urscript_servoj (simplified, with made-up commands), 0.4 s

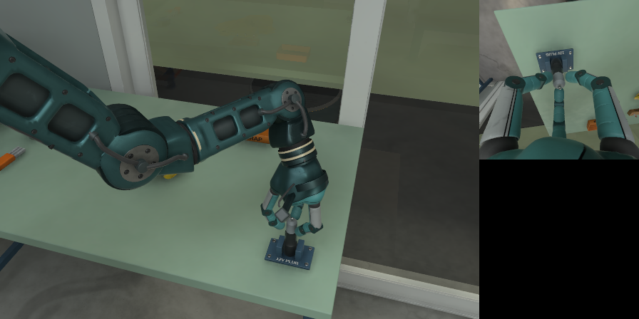R joints 30 29 61 -34 -90 -90, 457 -266 94, 6 9 -99, 49 87 11, 25, tips 0 -21 152, 18 11 152, -18 10 152. Torso joints 833. Base. Camera -105 -427 708, 71 33 -62, 41 -91 -3
servoj([0.5168, 0.5074, 1.0625, -0.5898, -1.5626, -1.5713])
rq_move(211)
set_thumb([0.000, -0.021, 0.152])
set_index([0.018, 0.011, 0.152])
set_middle([-0.018, 0.010, 0.152])
set_torso([0.833])
set_base([0.000, 0.000, 0.0000])

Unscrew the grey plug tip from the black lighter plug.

servoj([0.5516, 0.6833, 0.7371, -0.3826, -1.8730, -0.7223])
set_index([0.019, 0.011, 0.152])
set_middle([-0.018, 0.011, 0.152])
set_base([0.000, 0.000, -0.0001])
